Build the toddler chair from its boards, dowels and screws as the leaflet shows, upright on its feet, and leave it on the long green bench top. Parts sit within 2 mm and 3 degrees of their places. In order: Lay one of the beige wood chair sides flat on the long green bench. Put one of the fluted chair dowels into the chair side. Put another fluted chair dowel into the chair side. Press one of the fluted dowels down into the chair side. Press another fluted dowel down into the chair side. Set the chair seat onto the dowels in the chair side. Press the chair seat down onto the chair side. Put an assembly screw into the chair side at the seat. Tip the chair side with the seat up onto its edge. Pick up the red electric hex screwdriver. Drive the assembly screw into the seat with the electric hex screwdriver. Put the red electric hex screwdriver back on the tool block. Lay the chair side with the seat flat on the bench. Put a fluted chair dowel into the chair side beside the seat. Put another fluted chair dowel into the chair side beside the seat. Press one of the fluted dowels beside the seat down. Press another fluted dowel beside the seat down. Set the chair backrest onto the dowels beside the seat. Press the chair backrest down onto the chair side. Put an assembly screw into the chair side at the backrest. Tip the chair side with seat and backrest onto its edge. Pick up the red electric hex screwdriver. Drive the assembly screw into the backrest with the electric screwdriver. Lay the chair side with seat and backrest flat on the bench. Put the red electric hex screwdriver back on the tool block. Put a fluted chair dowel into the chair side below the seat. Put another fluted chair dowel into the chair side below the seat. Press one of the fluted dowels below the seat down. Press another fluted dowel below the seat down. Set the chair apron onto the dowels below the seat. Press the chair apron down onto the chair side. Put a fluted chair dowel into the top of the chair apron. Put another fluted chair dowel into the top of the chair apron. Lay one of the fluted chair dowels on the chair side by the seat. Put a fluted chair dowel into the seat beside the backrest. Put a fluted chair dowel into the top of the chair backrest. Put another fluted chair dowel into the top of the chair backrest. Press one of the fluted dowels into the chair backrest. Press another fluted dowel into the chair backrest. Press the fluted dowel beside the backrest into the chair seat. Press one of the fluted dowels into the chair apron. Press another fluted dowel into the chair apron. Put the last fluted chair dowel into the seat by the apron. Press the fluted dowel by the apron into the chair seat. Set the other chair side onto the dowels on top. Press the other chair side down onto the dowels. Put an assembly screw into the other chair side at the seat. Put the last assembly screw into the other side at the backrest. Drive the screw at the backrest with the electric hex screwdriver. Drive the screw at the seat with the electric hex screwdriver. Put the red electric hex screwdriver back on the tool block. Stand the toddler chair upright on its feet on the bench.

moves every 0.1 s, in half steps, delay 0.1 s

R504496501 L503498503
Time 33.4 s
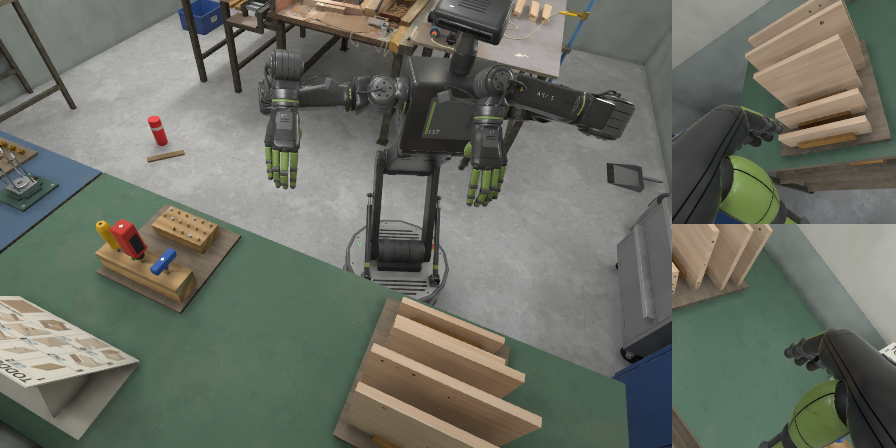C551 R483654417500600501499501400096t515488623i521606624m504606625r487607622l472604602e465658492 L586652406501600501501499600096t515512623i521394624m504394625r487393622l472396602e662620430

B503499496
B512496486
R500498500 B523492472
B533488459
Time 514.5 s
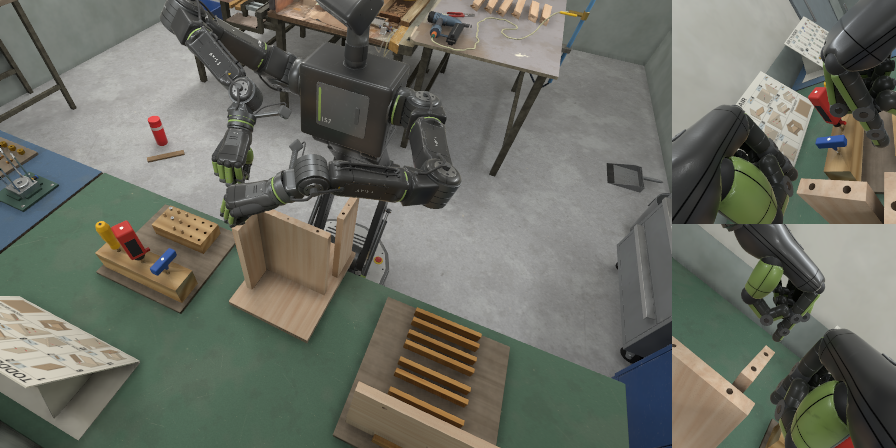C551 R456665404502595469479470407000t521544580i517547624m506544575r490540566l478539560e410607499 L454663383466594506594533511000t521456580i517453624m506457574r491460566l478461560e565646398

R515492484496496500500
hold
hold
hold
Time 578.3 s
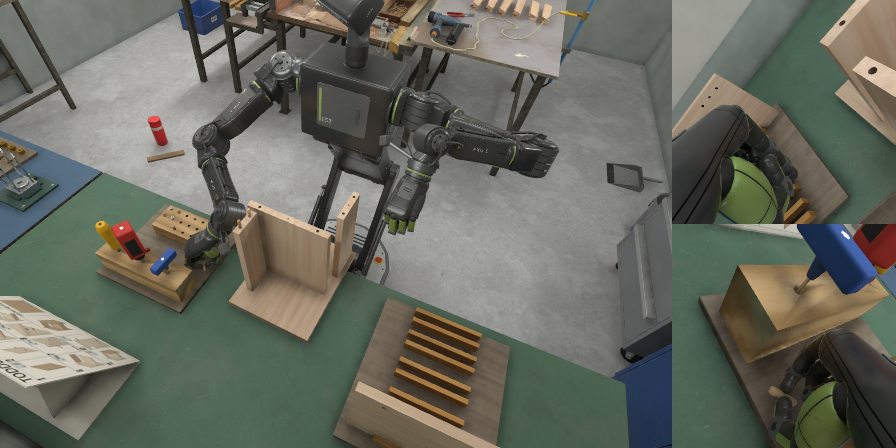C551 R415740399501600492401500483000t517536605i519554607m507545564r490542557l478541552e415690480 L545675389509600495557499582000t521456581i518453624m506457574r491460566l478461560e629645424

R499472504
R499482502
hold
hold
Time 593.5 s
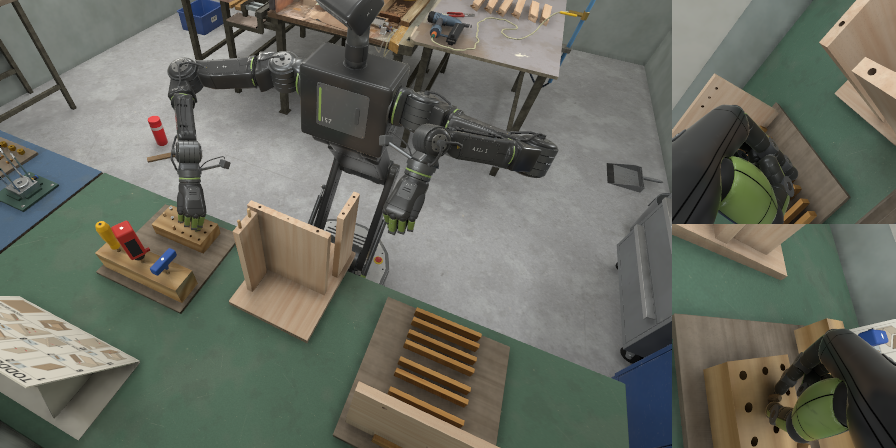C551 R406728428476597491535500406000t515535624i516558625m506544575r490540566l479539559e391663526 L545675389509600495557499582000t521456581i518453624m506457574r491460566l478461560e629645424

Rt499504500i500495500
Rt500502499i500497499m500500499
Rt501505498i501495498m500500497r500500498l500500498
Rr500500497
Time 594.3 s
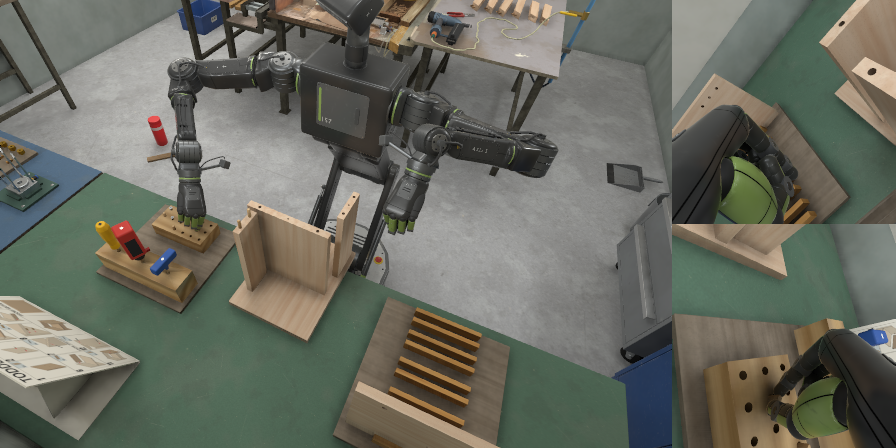C551 R406728428476597491535500406000t515538624i516556626m506544570r491540562l479539556e391663526 L545675389509600495557499582000t521456581i518453624m506457574r491460566l478461560e629645424

Rm500500497r499501498l500501498
hold
hold
hold
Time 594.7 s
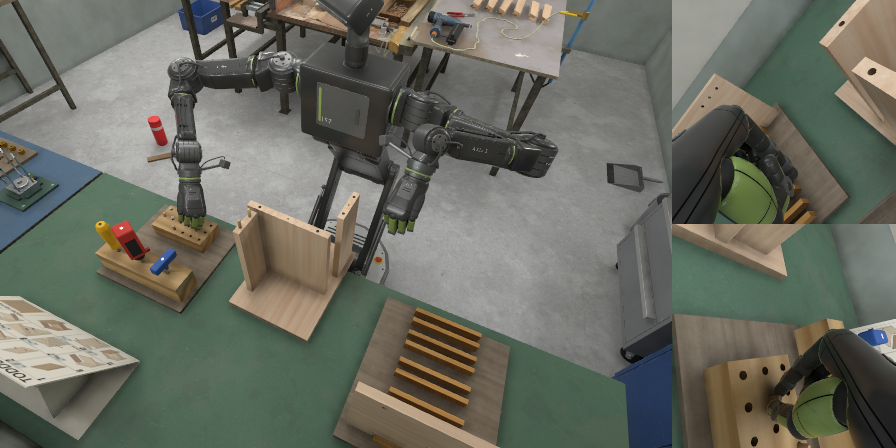C551 R406728428476597491535500406000t515538624i516556626m507544567r490541559l478540554e391663526 L545675389509600495557499582000t521456581i518453624m506457574r491460566l478461560e629645424

hold
hold
R499492502
R499488502
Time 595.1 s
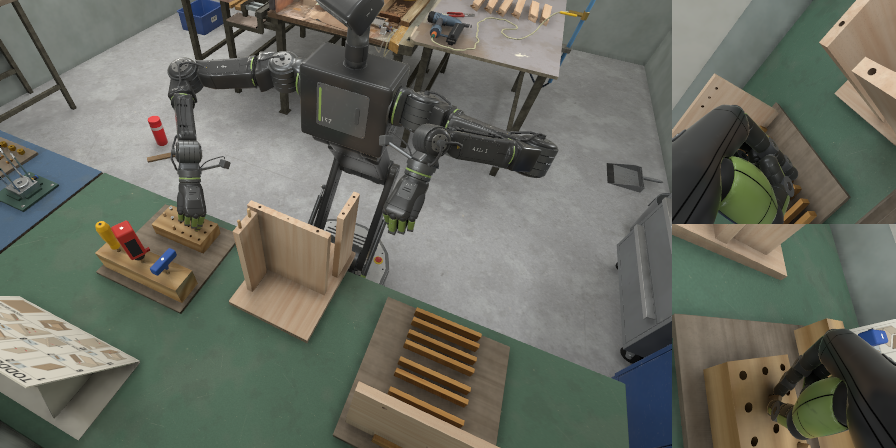C551 R406728428476597491535500406000t515538624i516556626m507544567r490541559l478540554e391663526 L545675389509600495557499582000t521456581i518453624m506457574r491460566l478461560e629645424

R502488501
hold
hold
hold
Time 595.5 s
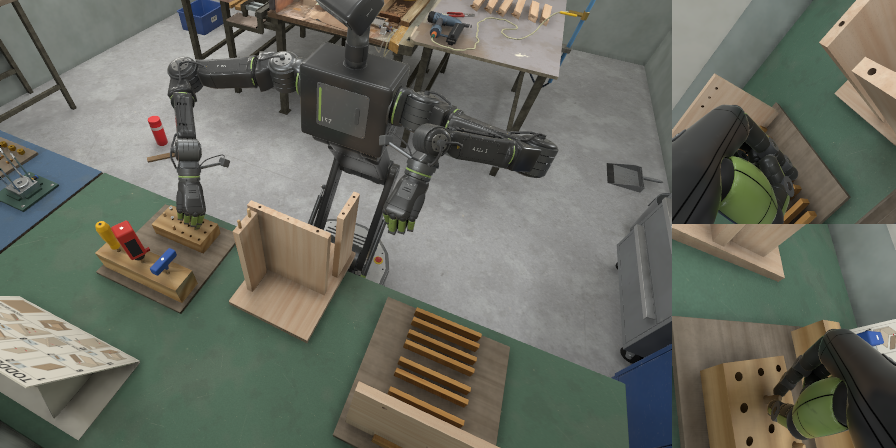C551 R406726428476597490535500406000t515538624i516556626m507544567r490541559l478540554e391662526 L545675389509600495557499582000t521456581i518453624m506457574r491460566l478461560e629645424

Rt501506499r500501499
hold
R501488503t502510497i502490497m500501499l500501499
R499468502t502511496i502489496m500501498r500501498l500501498
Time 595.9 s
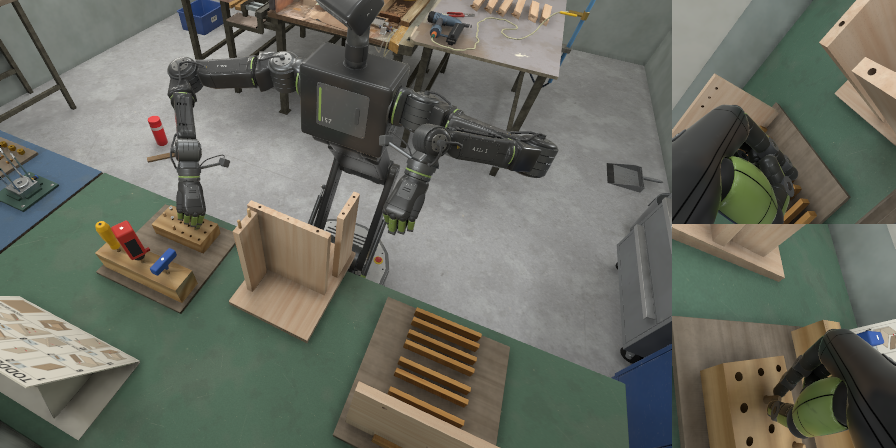C551 R406726428476597491535500406000t515537625i516556626m507544567r490542559l478540554e391662526 L545675389509600495557499582000t521456581i518453624m506457574r491460566l478461560e629645424

R507448499t502512496m500500497
R522434494m500500498r500501498
R539428488m500500498l500500499e498480484
R556422479e497480469
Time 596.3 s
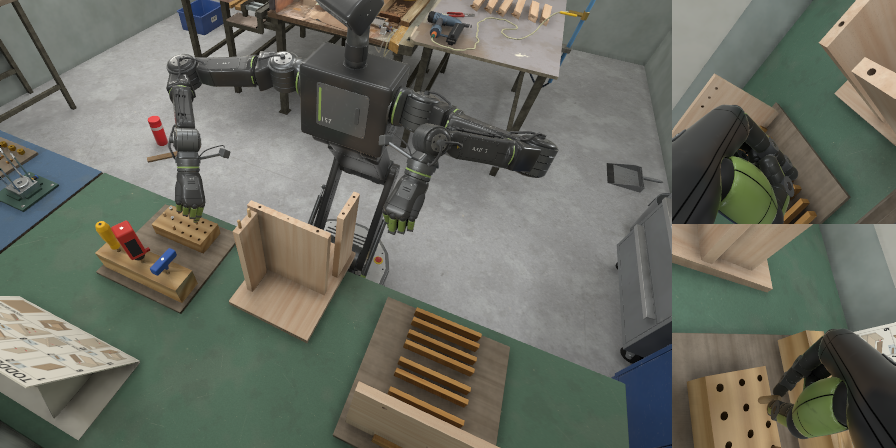C551 R409715428476597490535500406000t515538624i516555626m507545564r490543557l478541552e391660526 L545675389509600495557499582000t521456581i518453624m506457574r491460566l478461560e629645424

R564418474e498478456
R566420475e500480451
R565416477e503476445
R565418477e506472442
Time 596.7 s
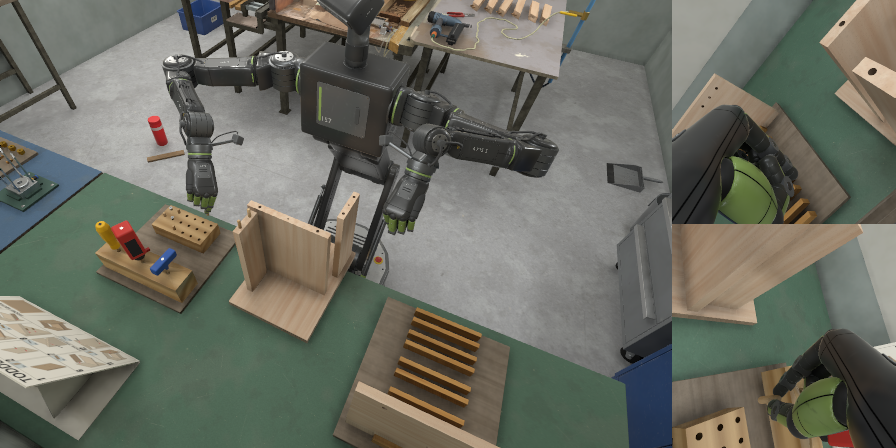C551 R422698422476597490536500407000t515538624i516555626m507545563r490543556l478541551e391655518 L545675389509600495557499582000t521456581i518453624m506457574r491460566l478461560e629645424

R567420477e510468437
R568418476e513462436
R565418477e521458433
R565418477
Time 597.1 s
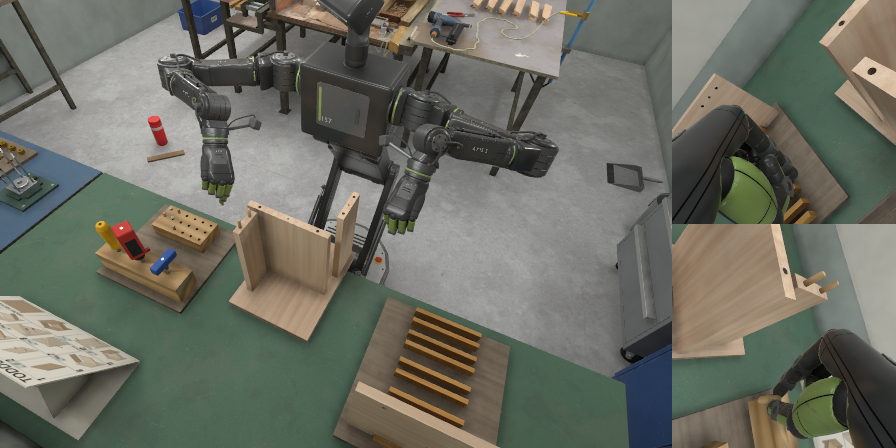C551 R436681416476596490536500407000t515538624i516555626m507545563r490543556l478541551e393648504 L545675389509600495557499582000t521456581i518453624m506457574r491460566l478461560e629645424

R565420477
R565416477498502499500
R565420477
R566422475
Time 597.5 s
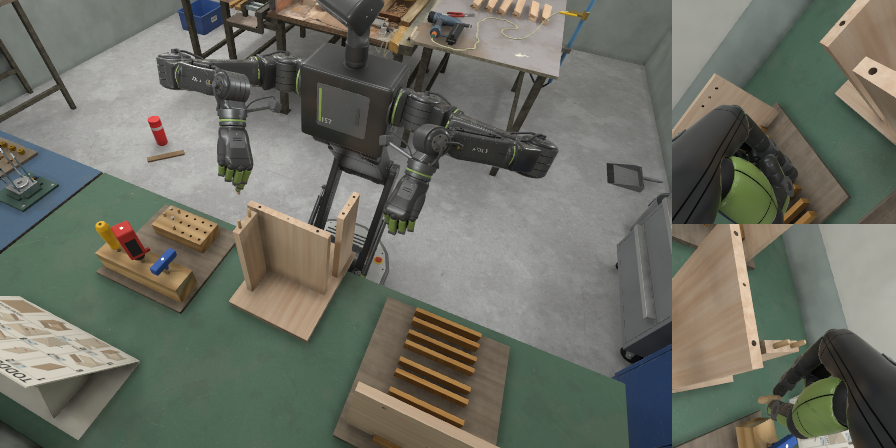C551 R451663411476597490535500406000t515538624i516555626m507545563r490543556l478541551e400638490 L545675389509600495557499582000t521456581i518453624m506457574r491460566l478461560e629645424

R560448474
R549490474e532482459
R530528480e517502474
R510548491
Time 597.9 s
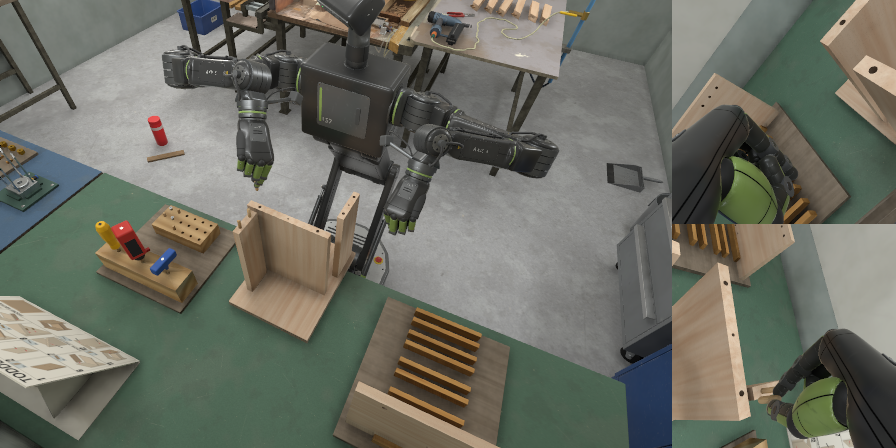C551 R463656405475596491535500406000t515538624i516555626m507545563r490543556l478541551e408631479 L545675389508600495557499582000t521456581i518453624m506457574r491460566l478461560e629645424

R500544500
R497520503
hold
hold
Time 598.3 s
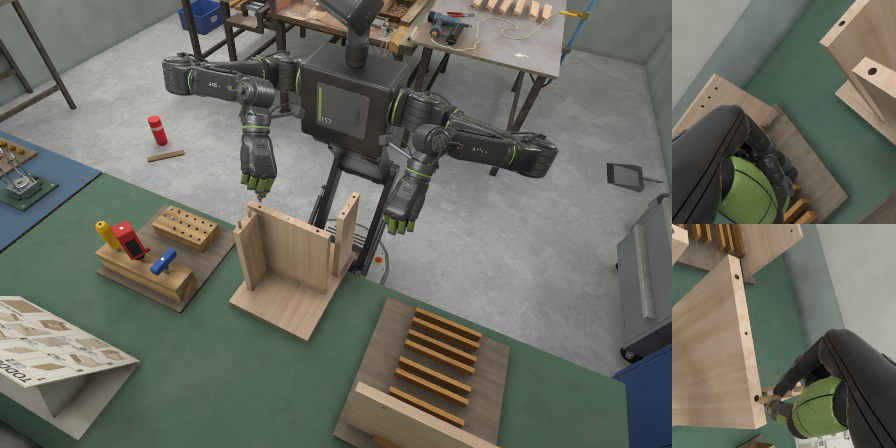C551 R463664404475596490535500406000t515538624i516555626m507545563r490543556l478541551e408634477 L545675389509600495557499582000t521456581i518453624m506457574r491460566l478461560e629645424

R499506497
R499514493
R498512495
hold
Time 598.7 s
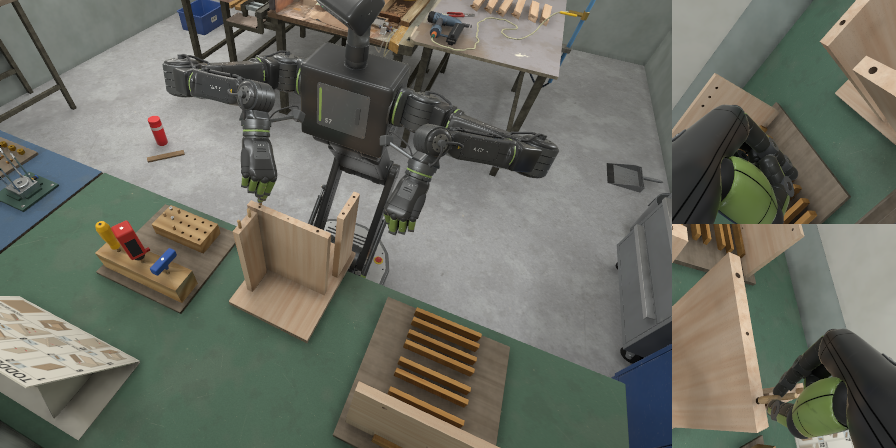C551 R463666402476596490535500406000t515538624i516555626m507545563r490543556l478541551e408635477 L545675389508600495557499582000t521456581i518453624m506457574r491460566l478461560e629645424

hold
hold
hold
hold
R497498503
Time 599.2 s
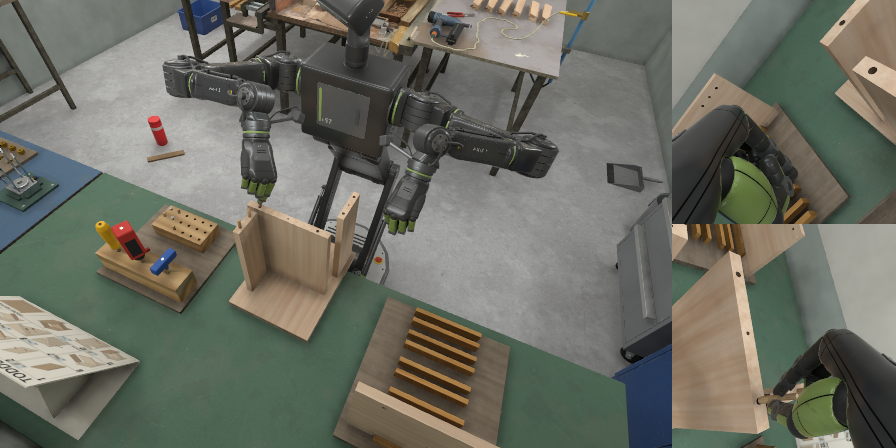C551 R463666402475596490535499406000t515538624i516555626m507545563r490543556l478541551e408635476 L545675389509600495557499582000t521456581i518453624m506457574r491460566l478461560e629645424

hold
hold
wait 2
R499500504t503511496
R499506504
